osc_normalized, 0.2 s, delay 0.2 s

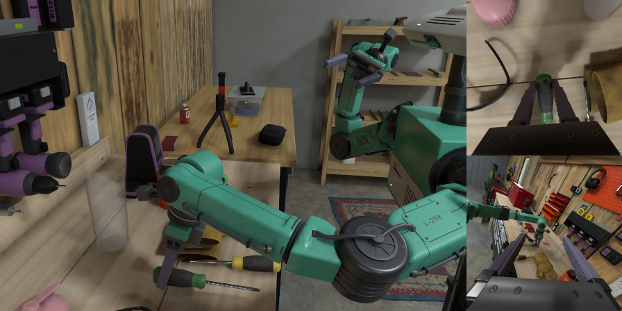R 260 -139 381, 57 82 -7, 77 -50 39, 80. L 601 211 49, 31 0 -95, -1 -100 0, 32. Camera 405 779 529, 11 -92 -37, -99 -13 1

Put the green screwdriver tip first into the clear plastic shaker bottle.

[0.000, 0.000, 0.000, 0.000, 0.000, 0.000, -1.00, 0.078, -0.028, 0.241, 0.018, -0.078, 0.050, 0.54]
